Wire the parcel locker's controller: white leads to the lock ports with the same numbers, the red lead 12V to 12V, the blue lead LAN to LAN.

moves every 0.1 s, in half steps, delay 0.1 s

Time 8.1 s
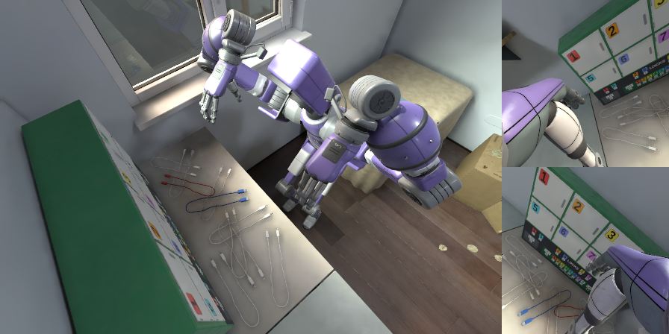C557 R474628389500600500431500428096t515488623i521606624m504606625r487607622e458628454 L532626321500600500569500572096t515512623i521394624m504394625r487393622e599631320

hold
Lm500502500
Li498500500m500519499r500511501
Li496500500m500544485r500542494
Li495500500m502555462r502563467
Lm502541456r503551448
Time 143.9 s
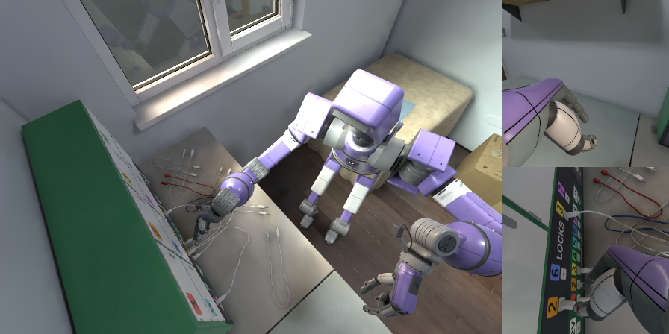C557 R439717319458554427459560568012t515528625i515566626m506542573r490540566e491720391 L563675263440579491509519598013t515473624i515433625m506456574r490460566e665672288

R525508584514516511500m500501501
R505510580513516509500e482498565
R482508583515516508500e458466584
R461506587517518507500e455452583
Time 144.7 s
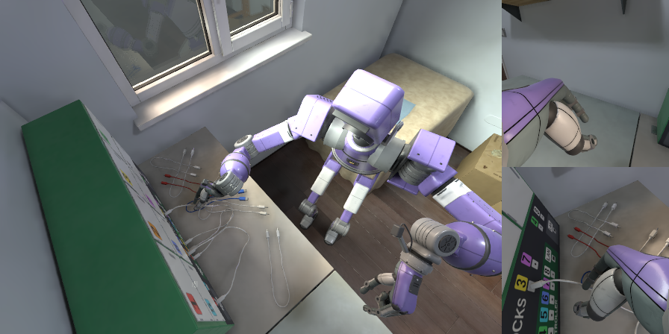C557 R429719352437561451471539587012t515528625i515566626m506543574r490540566e483714416 L563675263440579490509519598013t515473624i515433625m506456574r490460566e665672288

R438500581519518506500e491476536
R437500579519520506500e491476531
R437500579518520504500e491476527
R437500579518518504500
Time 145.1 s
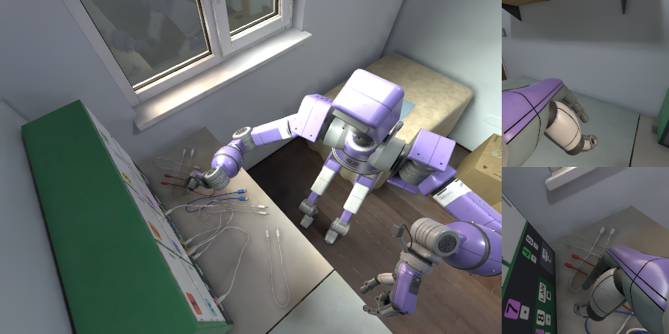C557 R414719372428564471483524596012t515528625i515566626m506543574r490540566e481708425 L563675263440579491509519598013t515473624i515433625m506456574r490460566e665672288

R438504576518518504500
R436512573520518503500
R434528560519518502500
R434550542519518502500
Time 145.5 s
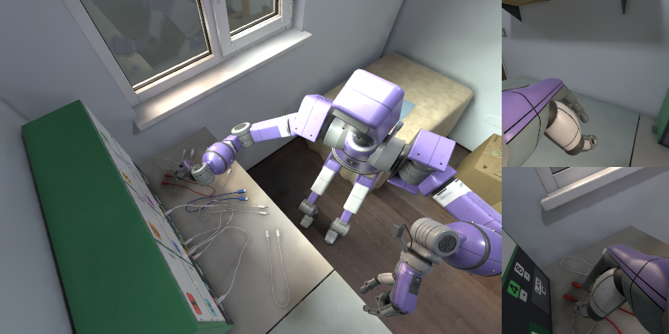C557 R400722388425565490496511599012t515528625i515566626m506543574r490540566e480706426 L563675263440579490509519598013t515473624i515433625m506456574r490460566e665672288

R443564525517516503500
R462566508513512503500
R479558502509508500500e502510461
R492544497504504500500e501506475
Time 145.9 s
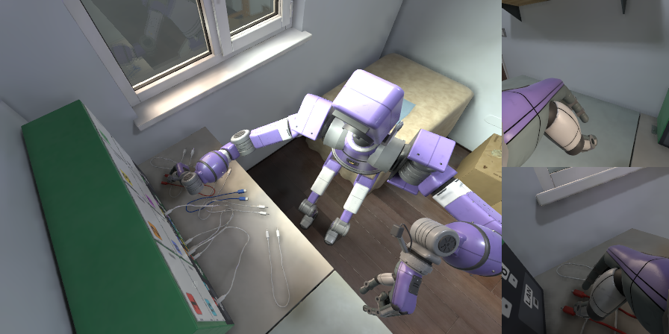C557 R391735392424565503505501600012t515528625i515566626m506543574r490541566e480708416 L563675263440579490509519598013t515473624i515433625m506456574r490460566e665672288

R497526499503502501500
hold
R501502497
hold
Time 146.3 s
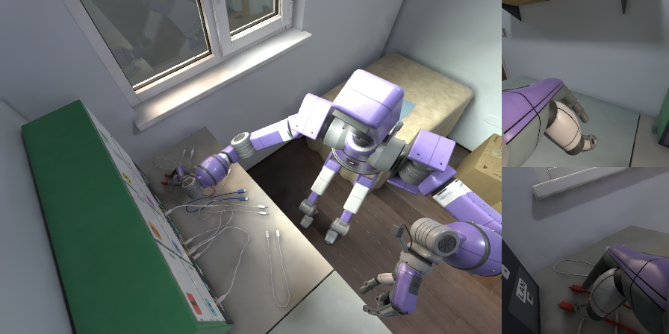C557 R391738392424564505506500600012t515528625i515566626m506543574r490541566e480709415 L563675263440579490509519598013t515473624i515433625m506456574r490460566e665672288

hold
R500500500
R498502501
R489504501
R479508502
R465512502498502501500
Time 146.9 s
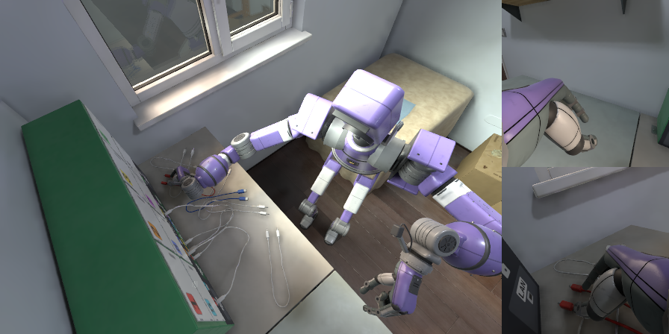C557 R390739392424565505506500600012t515528625i515566626m506543574r490541566e480709414 L563675263440579490509519598013t515473624i515433625m506456574r490460566e665672288

R459516503
R462520501
R471524501500502500500
R482524500
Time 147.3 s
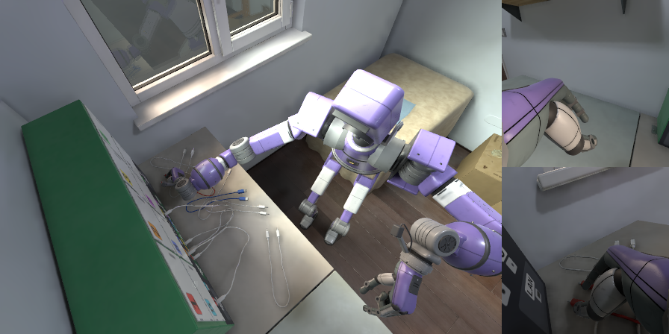C557 R381743393424564505507500600012t515528625i515566626m506543574r490541566e479705402 L563675263440579490509519598013t515473624i515433625m506456574r490460566e665672288

R491522500
R496516502
R500512500
hold
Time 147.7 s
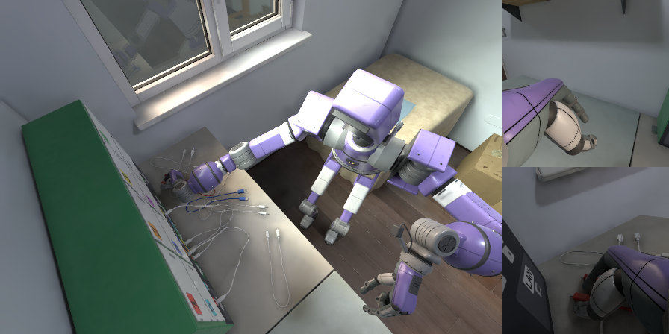C557 R380747393424564506508500600012t515528625i515566626m506543574r490541566e480704397 L563675263440579490509519598013t515473624i515433625m506456574r490460566e665672288

hold
Rt500501500i500498500
Rt500506500i501493500
hold
Rt500505500i501493500
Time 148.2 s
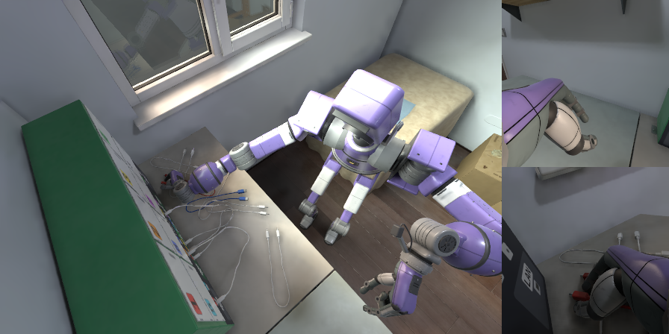C557 R380747393424564506508500600007t515531625i515563626m506543574r490541566e480704397 L563675263440579490509519598013t515473624i515433625m506456574r490460566e665672288

Rt500505500i501493500
Rt500505500i501493500
Rt500509498i501490497
Rt502523492i504476490m500500497r500500498
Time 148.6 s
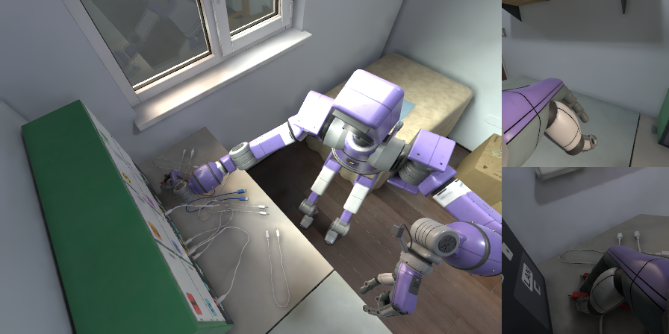C557 R380747393424564506508500600002t515534625i516558627m506543574r490541566e480704397 L563675263440579490509519598013t515473624i515433625m506456574r490460566e665672288

Rt504534484i507466482r500500497
Rt504536483i507465481m500500497
Rm500500497r500500497
Ri507465480m500500497r500500497
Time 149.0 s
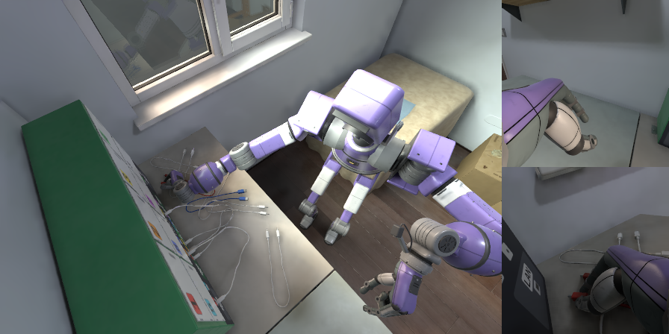C557 R380747393424564506508500600000t515536625i516556626m506543571r490541563e480704397 L563675263440579490509519598013t515473624i515433625m506456574r490460566e665672288

Rm500500497
Rm500500497r500500497
R504494500
R515484499m500500497r500501497
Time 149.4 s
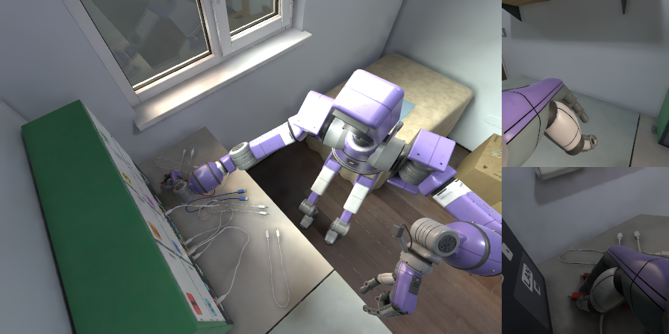C557 R380747393424564506508500600000t514536625i516556626m506544567r490541559e480704398 L563675263440579490509519598013t515473624i515433625m506456574r490460566e665672288

R529470499500498500500
R545456495500494500500
R562446493500490500500t510534483m500501498r500501499
R577442492500484500500e505504603
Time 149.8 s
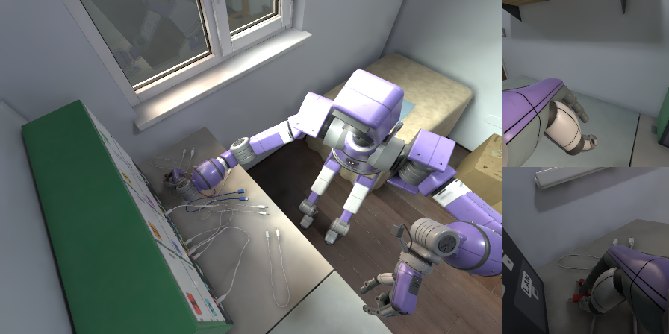C557 R387740392423564504505500600000t509536624i517555626m507544564r490542557e480709414 L563675263440579491509519598013t515473624i515433625m506456574r490460566e665672288

R583442491500478500500t510534484r500501499e504488601
R590442488500472500500
R594446482500468500500
R593452475499466498500
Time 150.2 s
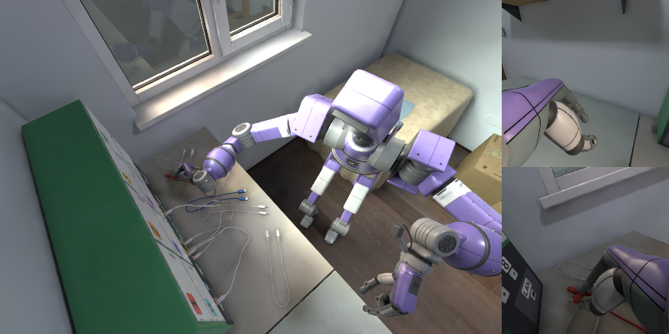C557 R403729390423564493491501600000t508537624i517555626m507545563r490543556e481707430 L563675263440579491509519598013t515473624i515433625m506456574r490460566e665672288

R591458467501464497500
R586466458502464499500e502468539
R580474450500462500500
R575482444499462498500
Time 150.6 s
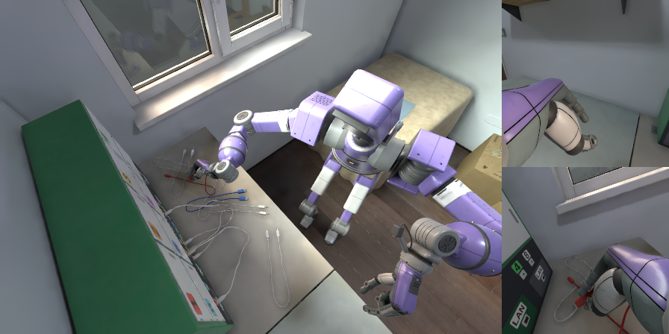C557 R422720383428564474466500594000t501539622i518550624m507545563r490543556e482701442 L563675263440579491509519598013t515473624i515433625m506456574r490460566e665672288

R570488440499460498500t520526489i504482489
R565492438500460500500t509512494i501496499
R560494438500460500500i501496498e500502496
R558496437499462498500i501494496e498504492
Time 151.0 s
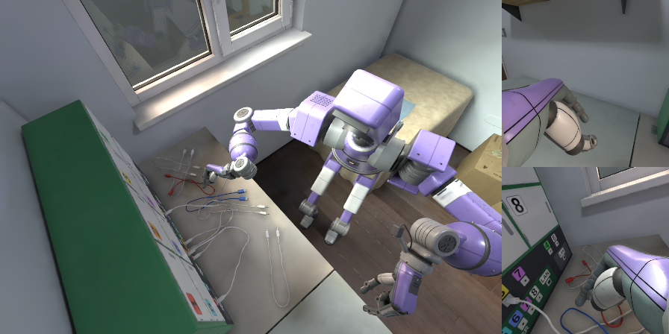C557 R440717368440564452438500578000t509556616i521531616m507546563r490543556e483700443 L563675263440579490509519598013t515473624i515433625m506456574r490460566e665672288

R559496434499460498500e498508487
R557496435500460500500e498512487
R557496435500460500500t507508497i501496498m500500498r500501499e499514485
R557496435500460500500t505482508i497521510m500498511r500497510e499516480
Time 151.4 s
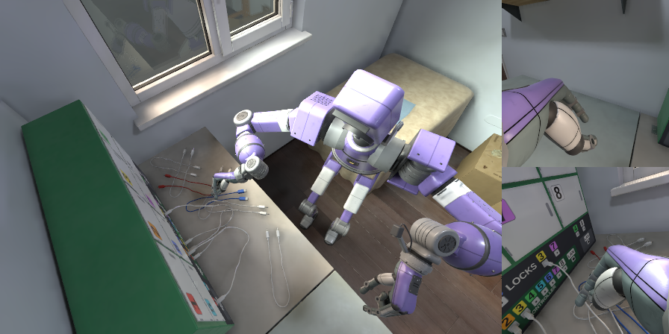C557 R452716354456564438418500558000t510557616i520531615m506546563r490543556e482703440 L563675263440579490509519598013t515473624i515433625m506456574r490460566e665672288

R559496434498460501500t504481508i497521510e500516478
R561496431498460501500r500498509e501522470
R561494431500462500500i499514506e499524467
R564496427499460498500t505490504e500524460
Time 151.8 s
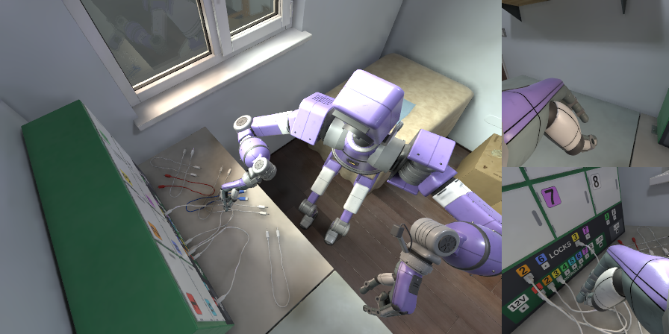C557 R464715342472564428407500536000t509549620i519539620m506544573r490540565e482706436 L563675263440579490509519598013t515473624i515433625m506456574r490460566e665672288

R563496425499462498500t505492504e501524453
R566496422500462500500t504495503i500510504e501526445
R567496421500464500500t504494502e504524437
R569496420500466500500t504495501i501505502m500500499r500500499e506524432
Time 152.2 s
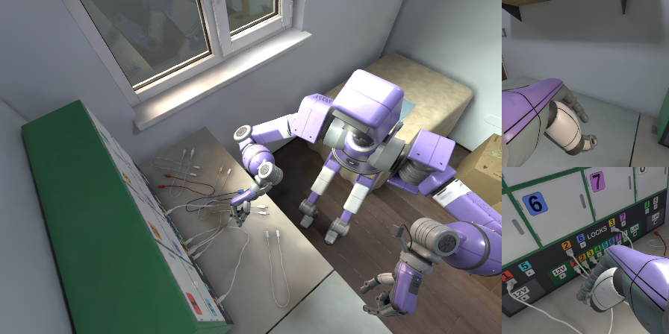C557 R481714323496564423400500505000t508546622i519545624m506544574r490540566e483713421 L563675263440579490509519598013t515473624i515433625m506456574r490460566e665672288

R569496420498468501500m500500497r500500497e510522427
R568496418498472501500e514520421
R552502417499480498500i501505502m500500497r500500497e516516422
R520512420501490497500t503496501m500500497r500501498
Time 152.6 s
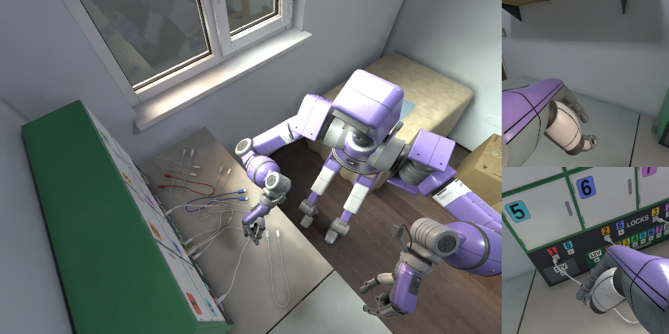C557 R494714308511564424401500486000t509545621i520544623m506544571r490540564e484717409 L563675263440579490509519598013t515473624i515433625m506456574r490460566e665672288

R484518443500504496500i501505502r500501498
R452522477500522491500
R439520504501534488500i501505502
R442516514501538488500r500500499
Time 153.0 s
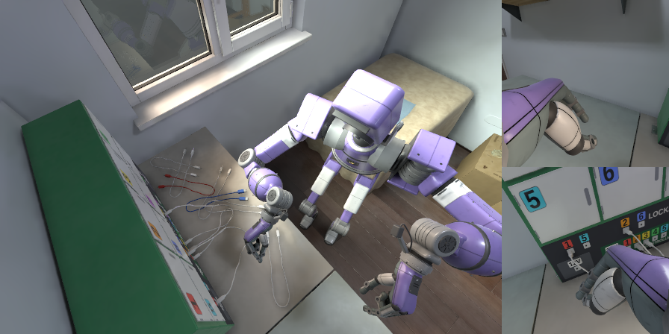C557 R493717296512564424401503488000t509545621i520544623m506544569r490541561e488719399 L563675263440579490509519598013t515473624i515433625m506456574r490460566e665672288

R451514514499538489500e505504488
R455514514499538489500
R457512513499538489500t502504499i501495498
R459512512499538489500t503516493i503482491m500500499
